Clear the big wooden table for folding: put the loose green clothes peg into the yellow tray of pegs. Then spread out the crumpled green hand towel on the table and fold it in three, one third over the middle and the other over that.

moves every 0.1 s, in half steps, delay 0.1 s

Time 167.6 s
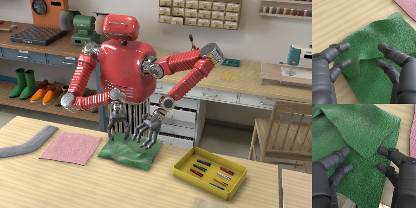C529 R456765628506567426400500492049t518467646i518532647m482534647r482469646e379752699 L485750596446576463443499582050t518533647i518467647m482467646r482533646e573657654

L498498502500504500500t500496500i500504500m500503500r500497500
Rr500497500 L494496503500510500500t500493500i500507500m500507500r500493500
L490494501500514500500t500490500i500510500m500510500r500490500
Rm500498500 L486494500500516498500t500489500i500511500m500511500r500489500
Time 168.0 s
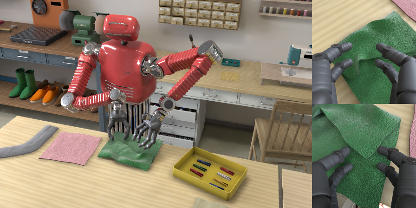C529 R456764628506567426400500492049t518467646i518532647m482534647r482468647e379752699 L485750597444576465447499585040t518528647i518472647m482471646r482529646e570653653

L484494500500516498500t500495500i500506500m500506500r500496500
L478492501500522500500t500496500i500505500m500505500r500495500e404454477
Rr500498500 L473490503500530502500t500498499i500503499m500501499r500498499e428476480
L467490506500538500500t500492497i500511496m500510497r500490497e438486479
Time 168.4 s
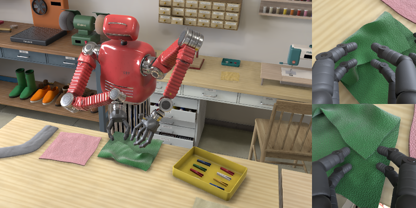C529 R455764628506567426400500492049t518467646i518532647m482533647r482466646e379752699 L480749597440576474460500592023t518519647i518480647m482479646r482521646e545635647

L463492506500540500500t500499500i500501500m500501500r500499500e452496480
Rr500499500 L467494506500538500500t500499500i500501500m500501500r500499500e470506480
Rr500500501 L469496507500536500500t500494498i500509497m500508497r500491497e482512480
Rr500500501 L467496506500538500500t500502501i500498501m500499501r500501501e487516476
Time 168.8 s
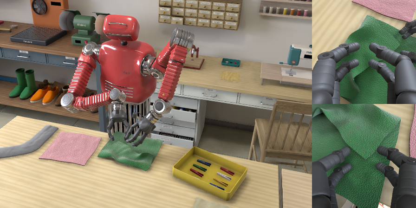C529 R456764628506567426400500492049t518467646i518532647m482532647r482466646e379752699 L472748599436576494491500600012t518514645i518487645m482485645r482515645e533634642

Rm500500499r500500501 L467498508500538500500e485520476
L467500510500540500500e485522474
L466504512500538500500e483524472
L466506512500538500500e481526472
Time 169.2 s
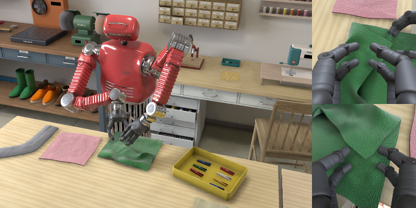C529 R456764628506567426400500492049t518467646i518532647m482532646r482466647e379752699 L465748601437576511517500599019t518518647i518483646m482482646r482518646e530637638

L466508512500538500500i500499500e479528471
Rm500501501r500501500 L466510514500538500500e479530471
L468510514500538500500e481532472
L468512516500536500500e481534472
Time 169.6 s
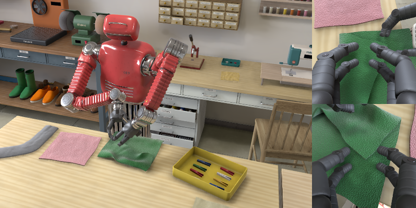C529 R456764628507567426400500491049t518467646i518532647m482533646r482466647e379752699 L458751605443577529544499590020t518518647i518482647m482482646r482518646e525643632

L468512516500536500500e479536471
L468510514500536500500e479536473
Rr500501499 L468510514500536502500e479538475
L474508513500530502500e482532480
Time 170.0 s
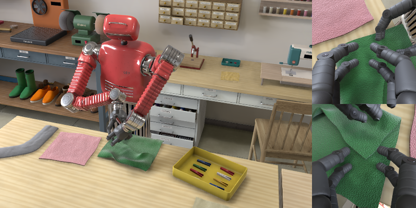C529 R456764628506567426400500492049t518467646i518532647m482533647r482467647e379752699 L451754608453577543567499574020t518518647i518482647m482482646r482518646e521650626

L483506510500522500500e490526485
L489500507500514500500e495518489
hold
hold
